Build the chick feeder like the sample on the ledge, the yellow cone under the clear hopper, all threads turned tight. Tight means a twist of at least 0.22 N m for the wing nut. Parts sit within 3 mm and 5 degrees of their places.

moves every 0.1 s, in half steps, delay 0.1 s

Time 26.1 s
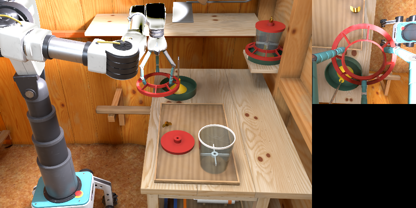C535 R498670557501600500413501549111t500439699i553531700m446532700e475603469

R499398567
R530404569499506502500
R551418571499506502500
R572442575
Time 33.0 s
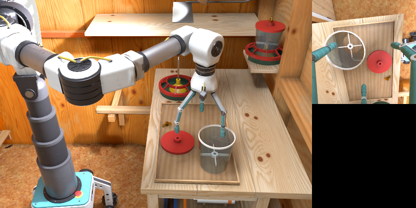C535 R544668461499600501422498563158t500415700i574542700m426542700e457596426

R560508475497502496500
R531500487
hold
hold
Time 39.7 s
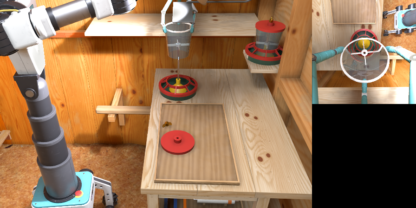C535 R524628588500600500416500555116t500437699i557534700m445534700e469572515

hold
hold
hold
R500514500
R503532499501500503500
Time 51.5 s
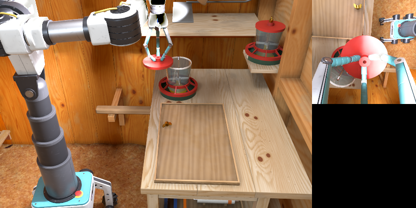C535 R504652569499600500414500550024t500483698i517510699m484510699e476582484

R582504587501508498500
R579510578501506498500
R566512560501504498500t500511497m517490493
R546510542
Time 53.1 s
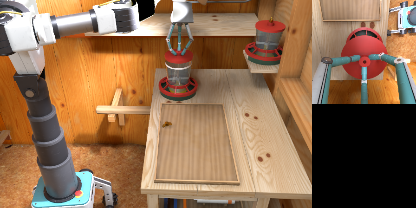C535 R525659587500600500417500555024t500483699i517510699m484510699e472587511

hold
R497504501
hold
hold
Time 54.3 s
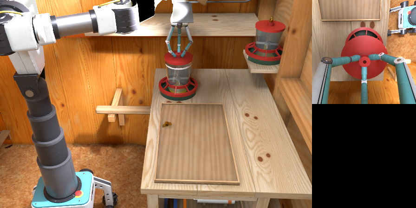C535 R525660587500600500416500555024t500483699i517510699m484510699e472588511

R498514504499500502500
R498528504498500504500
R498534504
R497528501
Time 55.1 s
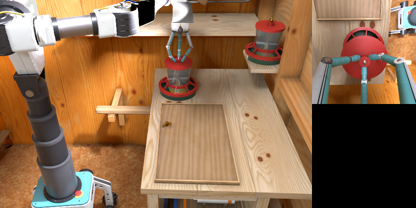C535 R525667587498600500416499555024t500483699i517510699m484510699e472591513

Rt500508498i487493496m512493496
R496498503500498500500t500503499i496498499m504498499
R496498503500496500500t500499500i501500500m499500500
R495496502500496500500t500499500i501501500m499501500
R487484498t500498500i501501500m499501500
R475470492t500498500i502501500m498501500
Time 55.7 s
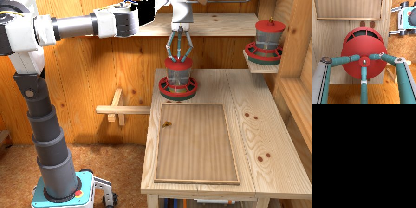C535 R524666587498600500415498553028t500480699i518511699m482511699e472591512

R449462476t500494500i505503500m495503500e516476438
R422468460t500488500i510505500m490506500e520476407
R407488439t500488500
R407516428
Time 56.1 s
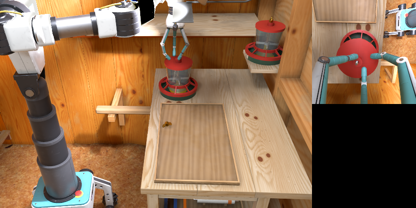C535 R513661581499600500415499553050t500468699i527516699m473516699e475587497

R420540419499498502500t500498500i502501500m498501500
R435558413
R454566405499496502500
R475566400500494500500e492530397
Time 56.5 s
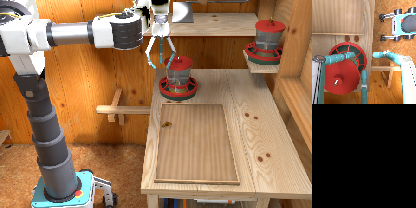C535 R501670565499600500415499552054t500466699i529517699m471517699e476592477

R494562394500494500500e486526396
R509556390500494500500e481522401
R519552388500492500500
R523552388
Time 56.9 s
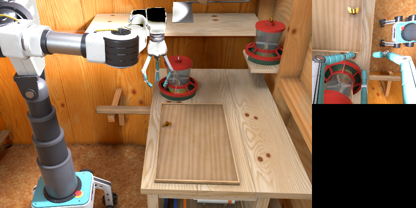C535 R501680547499600500413499549054t500466699i529517699m471517699e473597458

R525550389500492500500
R525550389498494499500
R524550391499494497500
R522546399499494497500e466512431
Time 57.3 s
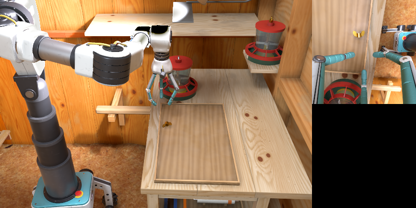C535 R505690526499600500411499545054t500466699i529517699m471517699e467601443

R518538417
R514526442
R507514470
hold
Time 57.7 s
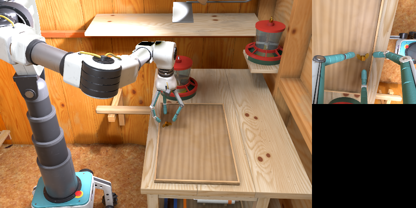C535 R509697511500600500410500543054t500466699i529517699m471517699e463602435

hold
hold
R499510493
R502522483
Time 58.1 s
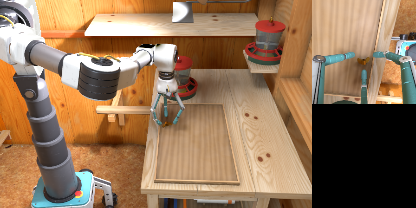C535 R509698510500600500410500543054t500466699i529517699m471517699e462603435

R500526482
R500520491
R500512500500498500500
hold
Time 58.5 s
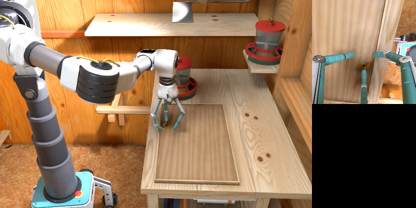C535 R510701508500600500410500543054t500466699i529517699m472517699e462605434

R497502505497500501500
R497502510496500500500m498500501
R497502514494500499500
R496502516492500498500m497500502
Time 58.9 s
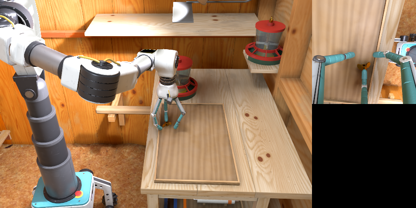C535 R509702510500600498409501542054t500466699i529517699m472518699e463605436

R496502516491500500500m496499502
R497502514491502500500
R496500516492500498500
R496500516492500498500m501499500
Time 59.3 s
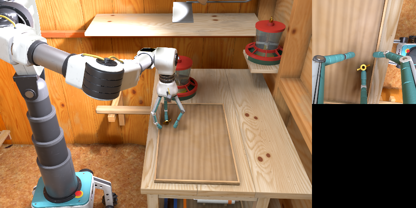C535 R509702512500600493410503543056t500466699i529517699m468517700e465605440

R495498518m502500499
R497494519498498499500
R497482519504486502500
R497472519508470502500
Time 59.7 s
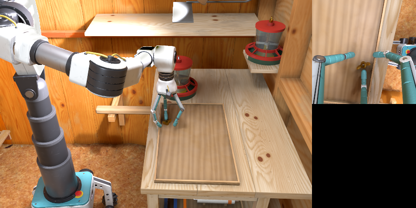C535 R509701515500600493407503538055t500466699i529517699m471517699e466605442

R495468518513460502500
R496472516513458502500
R497482510510472503500e497488489
R499492506504486502500
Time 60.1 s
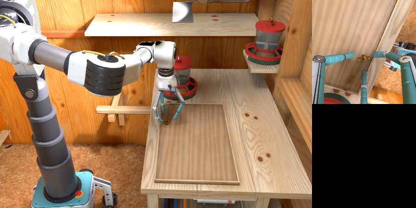C535 R509697518500600499402500518055t500466699i529517699m470517699e465603440

hold
hold
hold
R497516501500488500500t500502500i498499500m502499500
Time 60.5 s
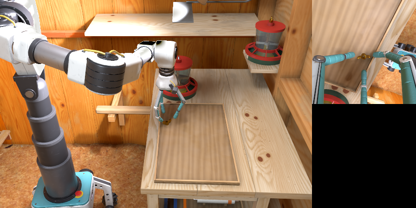C535 R509697518500600500401500516055t500466699i529517699m470517699e466602440

R499534502500478500500t500508500i493496500m507496500
R499544502500480500500t500511500i490494500m510494500
R499536502t500511500i490494500m510494500
R497522501t500511500i490494500m510494500
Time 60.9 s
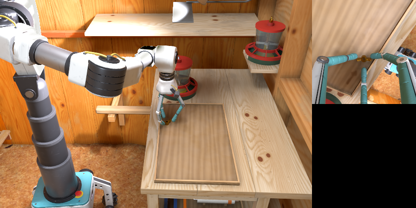C535 R509704518499600500400499505029t500479699i518510699m481510699e466605442

Rt500511500i490495500m510495500
Rt500504499i495497499m505497499
Rt500501500i499500500m501500500
Rt500502500i497498499m503498499
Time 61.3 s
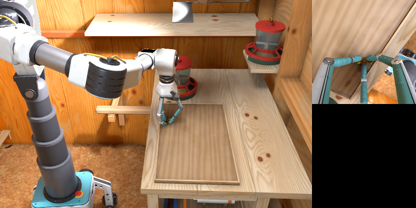C535 R509705518500600500400500505016t500485699i512507699m487507699e466606442

Rt500509498i489494496m512494496
Rt500515495i482490493m519489493
R498494504t500516494i480489492m521488491
R496482507
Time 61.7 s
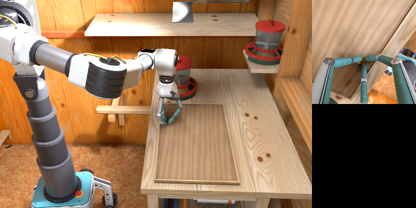C535 R509705518500600500400500505011t500488698i510505698m489507699e466606442

R495464518t500514495
R490444542500496500500m519487491
R484430566500488500500
R479426590500476500500e526466554
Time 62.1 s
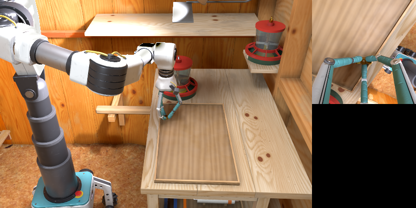C535 R507695526500600500400500501011t500488698i509505698m489507699e468603445

R473430601500466500500e529464566
R470432606500458500500
R470434608500454500500
R469434605500452500500
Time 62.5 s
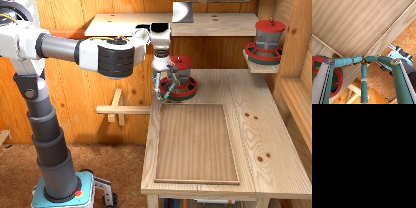C535 R503683545500600500403500475011t500488698i509505698m489507699e473596458

R470434606500452500500
R479430604500450500500
R490426603500450500500e511462589
R514424597500450500500e506460589
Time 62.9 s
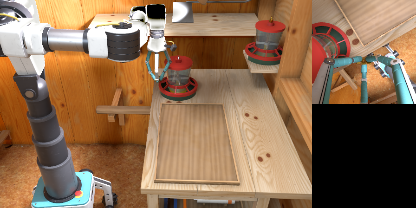C535 R500672562500600500414500449011t500488698i509505698m489507699e476591474

R534424592501452498500
R558430584501452498500
R573436578501454498500
R583454571500458500500
